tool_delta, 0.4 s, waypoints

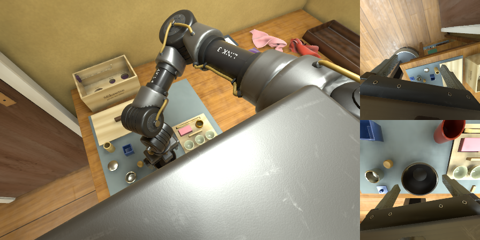R -64 643 179, 0 100 0, 77 0 64, 110. L -501 422 64, 0 100 0, 5 0 100, 110. Base. Head -30 62. Camera 740, 0 88 47, 100 0 0

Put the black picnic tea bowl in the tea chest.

R499499529 L500500500 B500500500
